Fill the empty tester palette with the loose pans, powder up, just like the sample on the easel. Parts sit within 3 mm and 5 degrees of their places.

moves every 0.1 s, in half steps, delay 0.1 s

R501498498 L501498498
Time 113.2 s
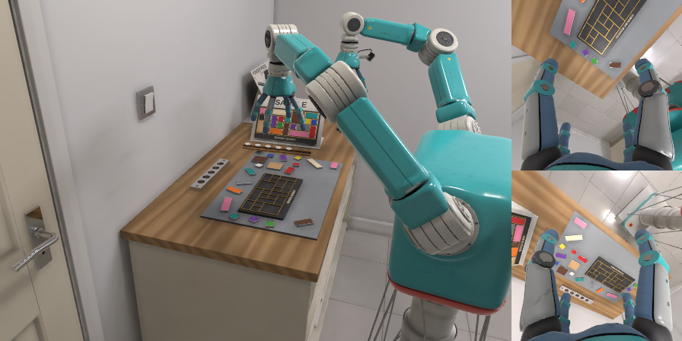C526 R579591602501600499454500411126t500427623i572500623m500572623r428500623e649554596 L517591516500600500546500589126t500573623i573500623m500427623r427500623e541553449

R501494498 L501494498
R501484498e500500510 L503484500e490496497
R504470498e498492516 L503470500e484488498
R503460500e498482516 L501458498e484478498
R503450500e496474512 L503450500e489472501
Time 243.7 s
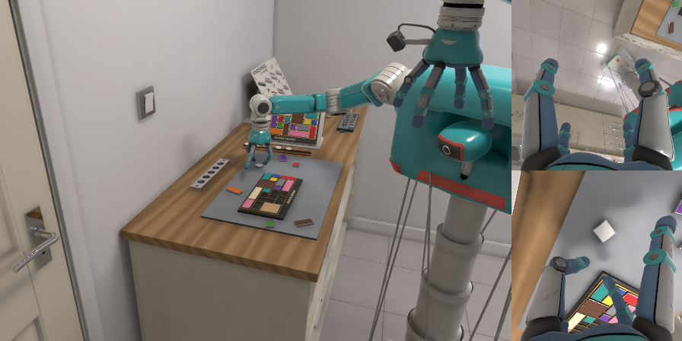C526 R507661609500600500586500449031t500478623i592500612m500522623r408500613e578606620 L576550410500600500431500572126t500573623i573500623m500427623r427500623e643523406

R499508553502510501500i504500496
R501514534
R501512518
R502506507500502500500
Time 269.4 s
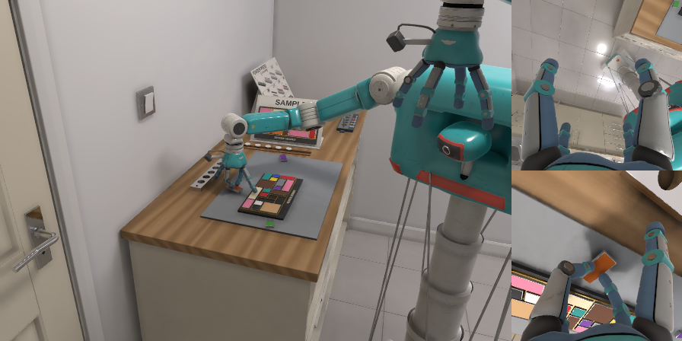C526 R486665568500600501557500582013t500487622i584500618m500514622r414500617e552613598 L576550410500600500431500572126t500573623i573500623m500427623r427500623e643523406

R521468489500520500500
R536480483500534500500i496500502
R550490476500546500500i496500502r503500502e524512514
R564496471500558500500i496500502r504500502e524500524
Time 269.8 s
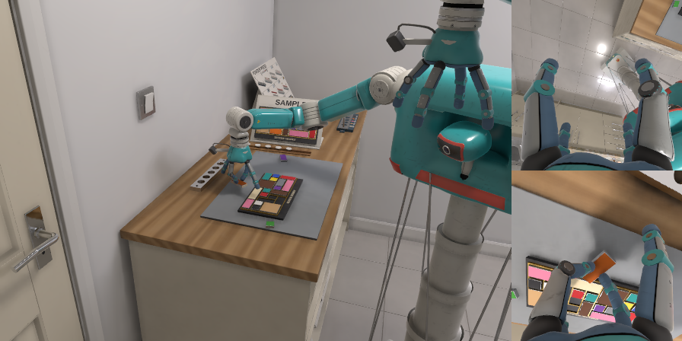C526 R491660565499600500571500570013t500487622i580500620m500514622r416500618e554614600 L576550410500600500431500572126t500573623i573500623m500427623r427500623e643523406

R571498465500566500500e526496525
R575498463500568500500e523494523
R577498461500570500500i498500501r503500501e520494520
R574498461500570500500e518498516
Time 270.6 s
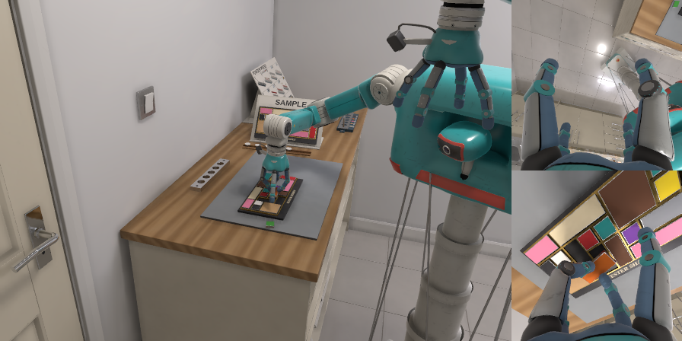C526 R521660549499600501599501484013t500487622i576500622m500514622r424500622e563613608 L576550410500600500431500572126t500573623i573500623m500427623r427500623e643523406

R519512489500518500500e500496503
R508508496
R503502500498502499500
hold
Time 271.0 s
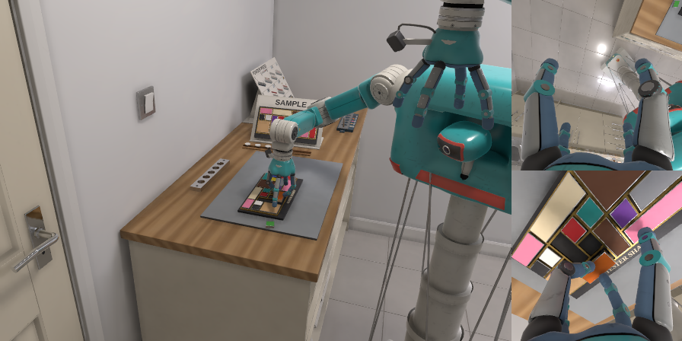C526 R525663547499600501596501472013t500487622i576500622m500514622r424500622e563613608 L576550410500600500431500572126t500573623i573500623m500427623r427500623e643523406

hold
R500502503500502500500
R500508503500504500500
R502510501
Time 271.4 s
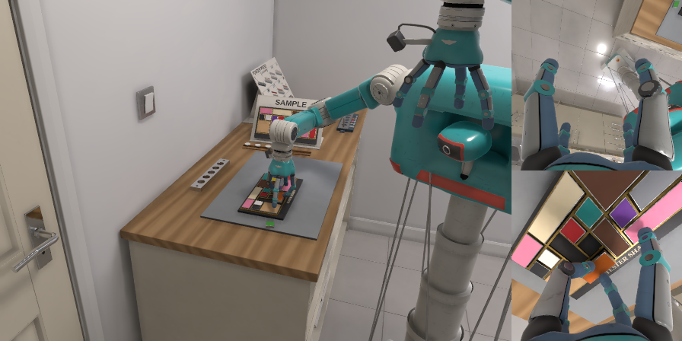C526 R525664547500600500596500471013t500487622i576500622m500514622r424500622e564614608 L576550410500600500431500572126t500573623i573500623m500427623r427500623e643523406

R500508500
R500504500
R500504500
hold
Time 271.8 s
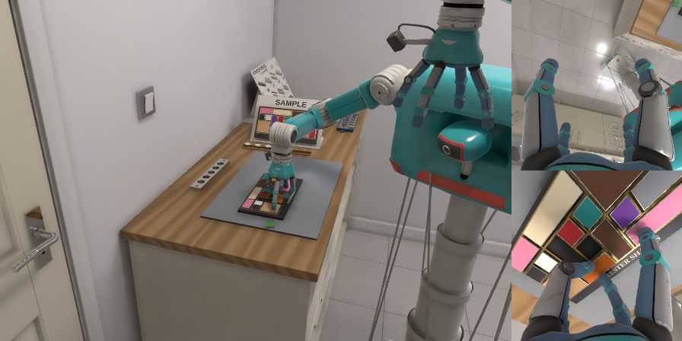C526 R524666547500600500596500471013t500487622i576500622m500514622r424500622e564614608 L576550410500600500431500572126t500573623i573500623m500427623r427500623e643523406

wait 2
Rt500506497i501500499m500491495r498500499
Rt500501499i510500495m500496498r490500495
Rt500496500i514500492m500502500r485500491
Rt500494501i513500492m500504501r485500490
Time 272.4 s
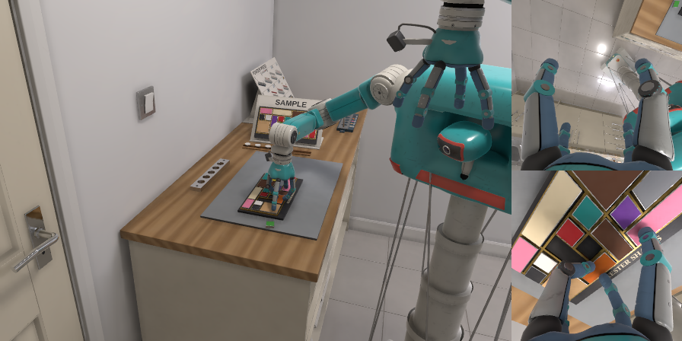C526 R524666547500600500596500471013t500487622i578500621m500514622r421500621e564615607 L576550410500600500431500572126t500573623i573500623m500427623r427500623e643523406

Ri509500494m500505501r488500491
Ri507500494
R502492501i505500496m500502500
R503482500
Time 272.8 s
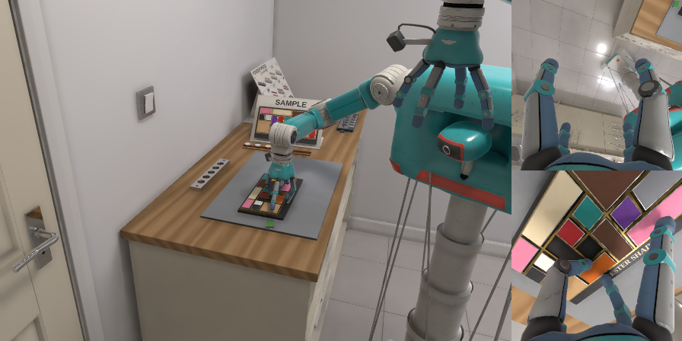C526 R524666547500600500596500471022t500482623i592500612m500518623r405500610e564615607 L576550410500600500431500572126t500573623i573500623m500427623r427500623e643523406

R504474508502500501500t500496500m500504500
R503472522502498501500i503500497
R504478544500496500500
R506488563500492500500
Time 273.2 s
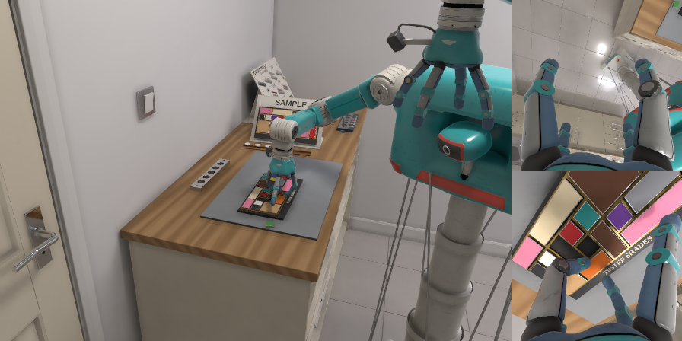C526 R525662549499600501596501471028t500479623i595500610m500521623r404500609e564612609 L576550410500600500431500572126t500573623i573500623m500427623r427500623e643523406

R507496585500490500500i503500498
R508498600500488500500i502500498
R509498609500488500500
R510498610500488500500
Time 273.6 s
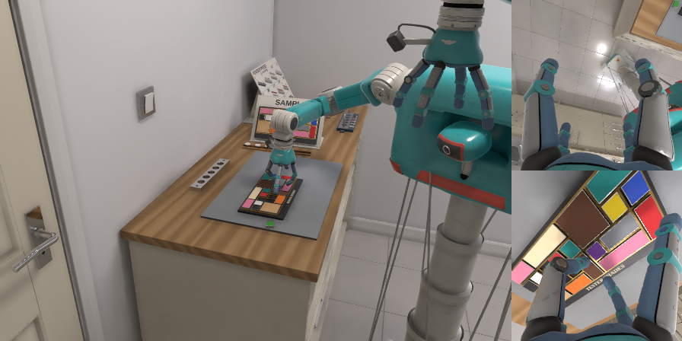C526 R526661566500600501598501478031t500478623i596500609m500522623r404500609e575605619 L576550410500600500431500572126t500573623i573500623m500427623r427500623e643523406

R510498610500488500500
R510498610502486501500
R510498610502486501500
R510498610501486498500e554496509
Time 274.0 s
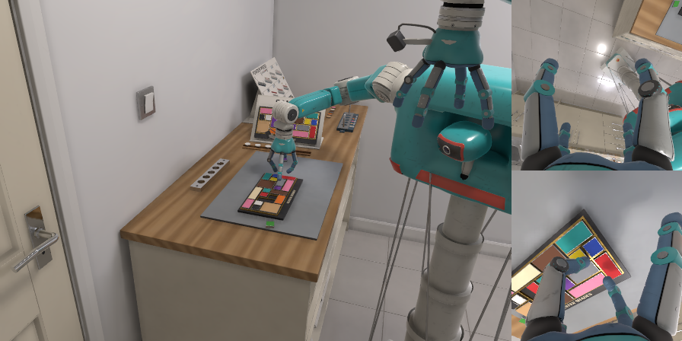C526 R528661589500600500599500487031t500478623i596500609m500522623r404500609e590597626 L576550410500600500431500572126t500573623i573500623m500427623r427500623e643523406

R510498610501486498500e553516501
R510498610500486500500e547524496
R510498610502488501500e536526493
R511500608500488500500e523522493
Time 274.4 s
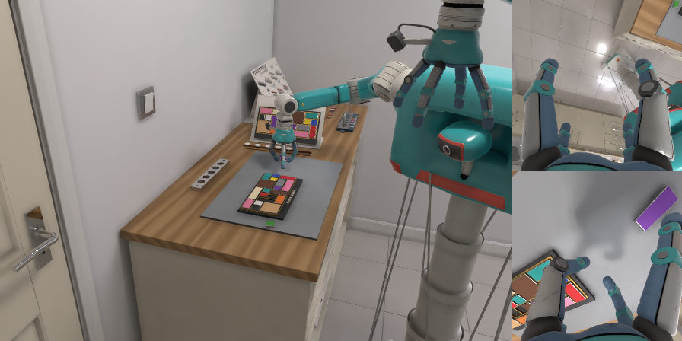C526 R530660613500600500600500498031t500478623i596500608m500522623r404500609e601598627 L576550410500600500431500572126t500573623i573500623m500427623r427500623e643523406

R510502600500488500500e512508497
R507504582502488501500
R504508559503492500500
R504514537501496498500
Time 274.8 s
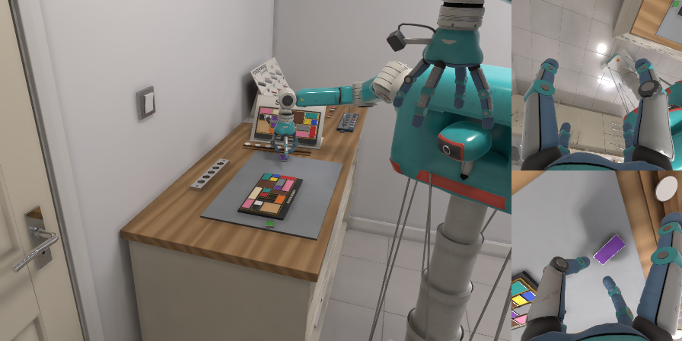C526 R532661633499600500600501506031t500478623i596500608m500522623r404500609e604600627 L576550410500600500431500572126t500573623i573500623m500427623r427500623e643523406

R501512518
R501506506502498501500
hold
hold
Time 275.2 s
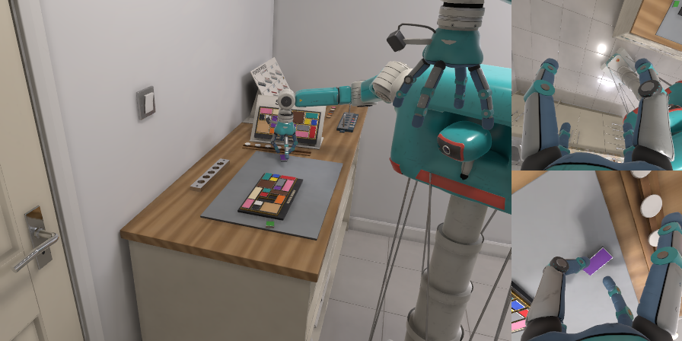C526 R532664639500600501600500508031t500478623i596500608m500522623r404500609e603600627 L576550410500600500431500572126t500573623i573500623m500427623r427500623e643523406

hold
R500510500
R500522500
R501522498
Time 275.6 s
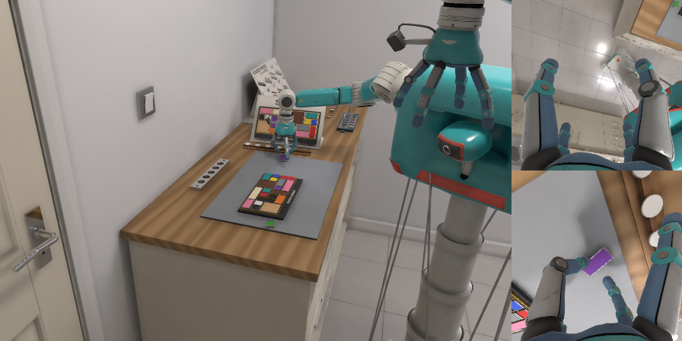C526 R532664639500600501600500509031t500478623i596500608m500522623r404500609e603601627 L576550410500600500431500572126t500573623i573500623m500427623r427500623e643523406

R501516498
R502510501
hold
hold
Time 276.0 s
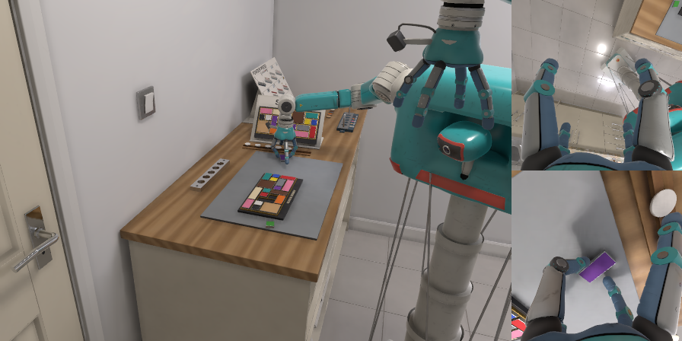C526 R532669638500600501600500509031t500478623i596500608m500522623r404500609e603603626 L576550410500600500431500572126t500573623i573500623m500427623r427500623e643523406

Rt500504500m500496500
Rt500505500m500495500
Rt500505500m500495500
Rt500505500m500495500
